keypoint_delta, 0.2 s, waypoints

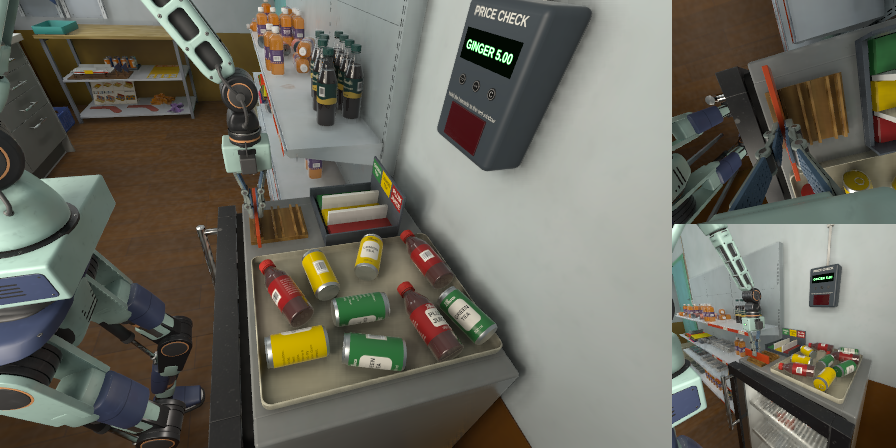R -172 473 610, 0 100 0, 97 0 25, 7. Base. Camera 536, 3 64 77, 100 -5 0

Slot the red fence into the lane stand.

R510470501506500499494500497 B500500500
